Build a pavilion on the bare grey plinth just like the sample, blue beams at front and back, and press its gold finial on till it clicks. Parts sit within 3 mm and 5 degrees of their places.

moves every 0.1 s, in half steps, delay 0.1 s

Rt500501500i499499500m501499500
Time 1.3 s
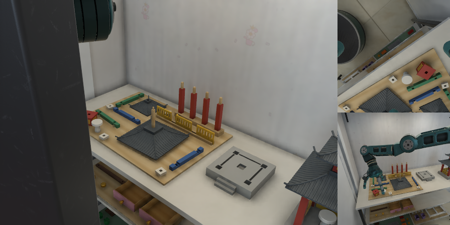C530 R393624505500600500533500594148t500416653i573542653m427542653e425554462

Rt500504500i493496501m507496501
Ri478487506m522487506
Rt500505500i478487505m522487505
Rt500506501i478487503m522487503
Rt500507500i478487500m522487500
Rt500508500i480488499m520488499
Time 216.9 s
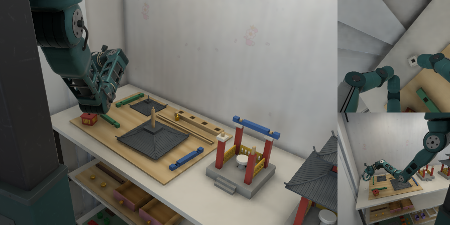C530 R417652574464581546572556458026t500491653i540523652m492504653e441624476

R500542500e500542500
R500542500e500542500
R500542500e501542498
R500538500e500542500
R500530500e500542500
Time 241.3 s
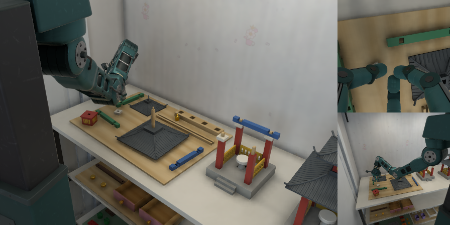C530 R447666568510597524598487513009t500480651i508504653m492504653e447623493

R502490492494514504500t500496500
R504490488492522507500t500496501
R504492487488528510500t500496501
R504494484486532511500t500496501
R506494483487534509500t500496500
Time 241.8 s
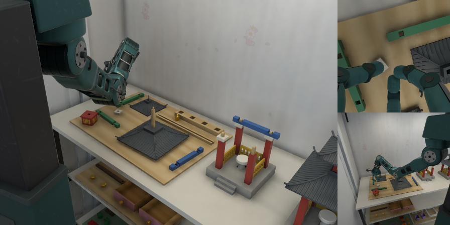C530 R448664564507599515600493496013t500474652i508504653m492504653e448623493

R506496483488534510500t500496500
R504496482488532510500t500496500
R504498484488528510500t500495501
R504502488490524506500t500495501
R504512493494514504500t500495500
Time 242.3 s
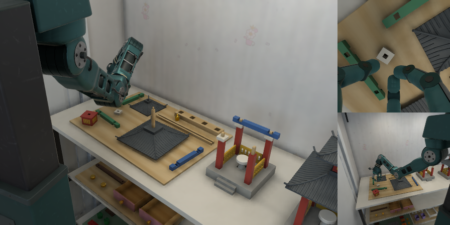C530 R449663560502600503595499469017t500468652i508504653m492504653e450624491

R502520496t500496500
R500514500t500496500
R500506500500500500500t500495500
hold
Rt500496500
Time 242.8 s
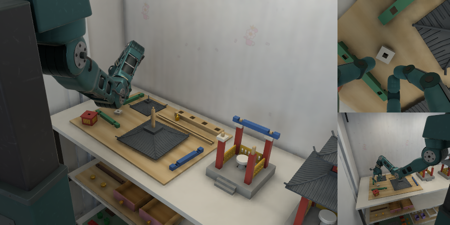C530 R449666559500600500593500463022t500460652i508504653m492504653e450625490

R500498500t500495500
R502488501
R502482501500502500500t500497500
R502494501
R500510500
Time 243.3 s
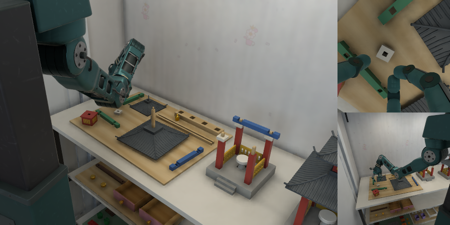C530 R449664559500600500593500463026t500454652i508504653m492504653e450624491

R500512500
R500506500
hold
hold
R500516500
R503532499
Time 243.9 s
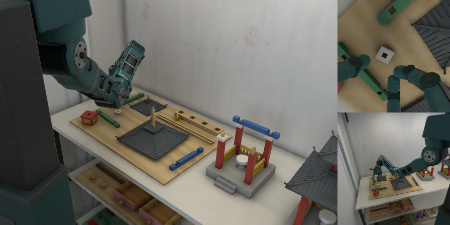C530 R449666559500600500593500462026t500454652i508504653m492504653e450624490

R503544499
R503548499
R501544498
R500534500
R496520503
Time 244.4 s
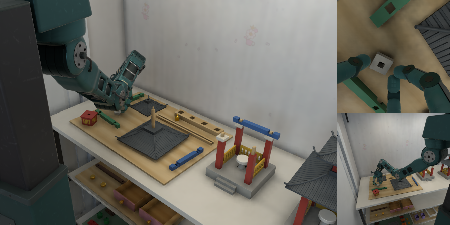C530 R450678559500600500593500462026t500454652i508504653m492504653e450626489

R492508503
R495502502
hold
hold
hold
Rt500505500i496498499m504498499
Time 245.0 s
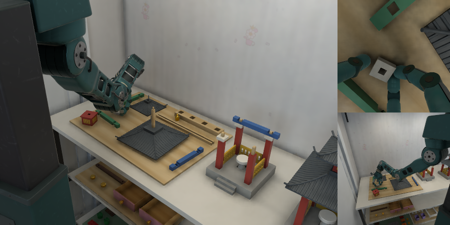C530 R449680559500600500593500462026t500454652i508504653m492504653e449626489

hold
hold
Rt500505500
Rt500505500
Rt500505500
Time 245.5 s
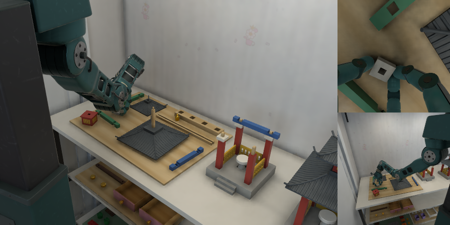C530 R449680559500600500593500462020t500461652i507504654m493504654e449626489

Rt500502499i495497497m505497497
Rt500506499i489494494m511494494
Rt500510497i484491490m515491490
Rt500511497i484491489m516491489
Rt500511497i483490489m517490489
R500494500
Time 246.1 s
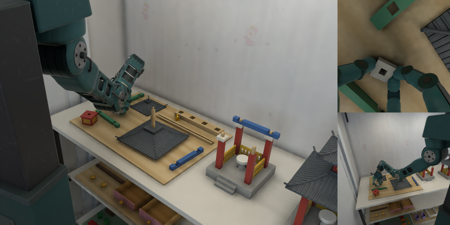C530 R449680559500600500593500462017t500463652i506503653m494503653e449626489

R500482500m516491490e500484500
R499470502e500468500
R500460500e500460500
R500452500e500460500
R500452500e500460500
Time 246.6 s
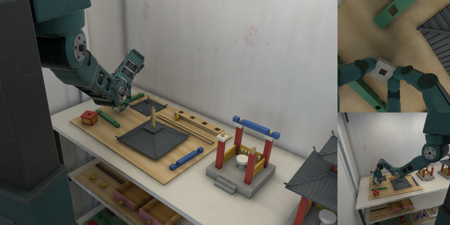C530 R449674559500600500593500463017t500463652i506503653m494503653e449621489

R500458500e500460500
R500462500e501460498
R500460500e500460500
R500458500e500460500
R500460500e501460498
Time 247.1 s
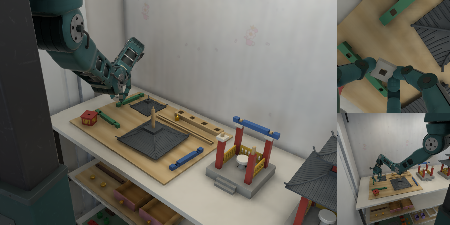C530 R449661560500600500593500462017t500463652i506503653m494503653e449608489

R500462500e501460498
R500462500e501460498
R500462500e501460498
R500460500e501460498
R500460500e501460498
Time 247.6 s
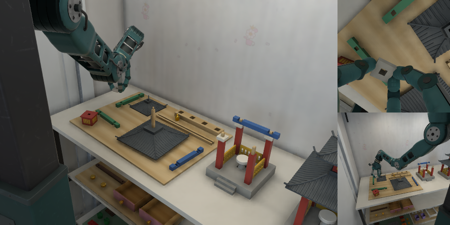C530 R449650560500600500593500462017t500463652i506503653m494503653e449597489

R501460498e501462498
R500460500e501462498
R500462500e500462500
R500464500e500462500
R500466500e501462498
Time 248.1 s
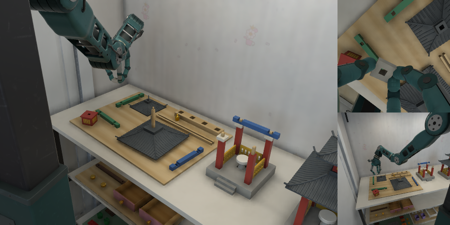C530 R449639559500600500593500462017t500463652i506503653m494503653e449586489

R500474500e501462498
R500488500e501478498
Re501494498
hold
hold
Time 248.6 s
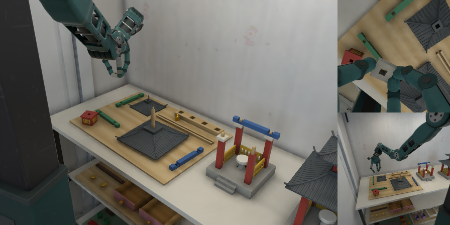C530 R449635559500600500593500462017t500463652i506503653m494503653e449581489

R501496498
R512482486500506500500
R529472470500514500500
R549474446500524500500
R565484428499532502500
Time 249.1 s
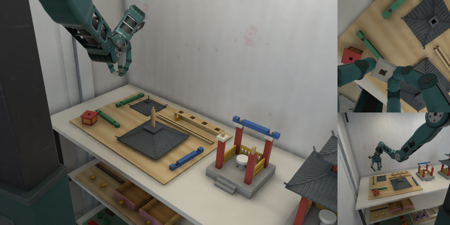C530 R453631555500600500590500456017t500463652i506503653m494503653e451586483

R574494419499538502500
R576498420500538500500
R573500420498536499500
R573500420498536499500
R573500420498538499500
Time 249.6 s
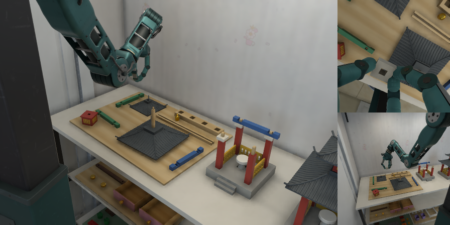C530 R473630534499600501570501428017t500463652i506503653m494503653e456597465

R573500420497538501500
R575500421497538501500
R575500421498538499500
R573500420498536499500
R573500420498536499500
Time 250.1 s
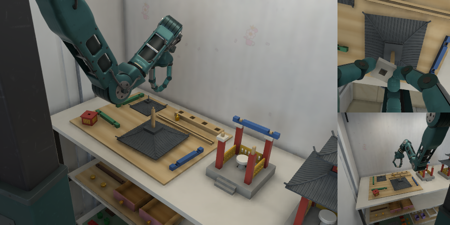C530 R493630512499600500540501408017t500463652i506503653m494503653e459601452

R573500420498536499500
R575500421500538500500
R574500423500538500500
R573500420498536499500
R573500420498536499500
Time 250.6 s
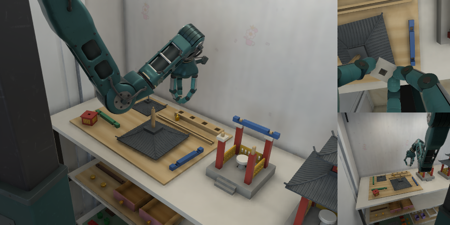C530 R514630490498600501506501400017t500463652i506503653m494503653e464601443

R575498421498538499500
R575498421498538499500
R573500420498536499500
R573500420498536499500
R573500420498538499500
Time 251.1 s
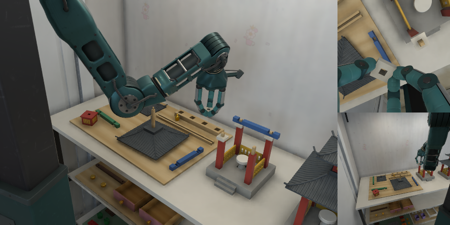C530 R534630469498600501472500404017t500463652i506503653m494503653e472599437

R575500421498538499500
R573502420500536500500
R571510421500536500500
R567520428498534499500
R547530450498524499500
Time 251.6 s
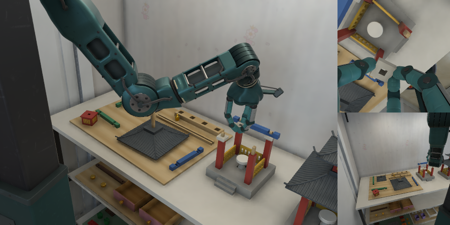C530 R552631449498600502443500418017t500463652i506503653m494503653e481594431

R524536474499512497500
R509526491
hold
hold
hold
